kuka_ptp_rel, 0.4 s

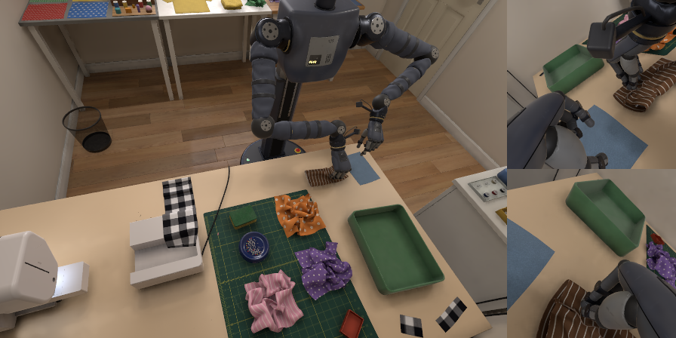R joints 49 15 -87 98 11 -81 83, 472 39 778, 2 0 -100, 100 8 2, 0, tips 15 43 125, 21 51 126, 4 47 126, -12 47 122, -27 49 110. L joints 42 71 -87 130 0 -37 83, 394 182 828, 11 -24 -96, -94 30 -18, 25, tips 15 -19 124, 15 -75 125, 6 -43 74, -10 -40 66, -22 -39 60. Torso joints 710. Base. Camera 954 -574 1677, -54 23 -81, 28 96 8

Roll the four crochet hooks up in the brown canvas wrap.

R: PTP_REL {A1 0.43, A2 -0.49, A3 0.74, A4 -2.62, A5 1.47, A6 1.67, A7 -1.48}
L: PTP_REL {A1 0.05, A2 0.00, A3 0.00, A4 -0.01, A5 0.09, A6 0.01, A7 -0.05}
L: GRIP(24.9)
